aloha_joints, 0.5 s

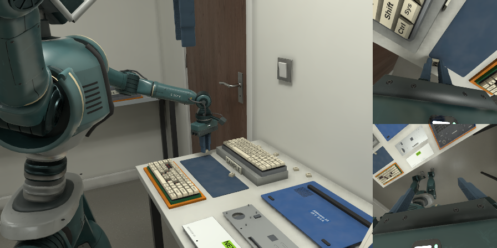R joints 161 49 -121 101 -43 109 -133, 330 -254 552, 0 0 -100, 0 -100 0, 110. L joints 41 61 -55 71 -108 74 133, 455 481 33, 0 0 -100, -80 -60 0, 17. Torso joints 472. Base. Camera 275 -852 599, 8 94 -32, 99 -10 -6
[0.712, 1.059, -0.956, 1.246, -1.889, 1.297, 2.319, 0.15, 2.811, 0.850, -2.109, 1.758, -0.745, 1.895, -2.315, 1.00, 0.472, 0.000, 0.000, 0.000]

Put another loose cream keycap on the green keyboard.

[0.670, 1.206, -1.014, 1.662, -1.893, 1.302, 1.640, 0.08, 2.811, 0.850, -2.109, 1.759, -0.745, 1.895, -2.315, 1.00, 0.472, 0.000, 0.000, 0.000]
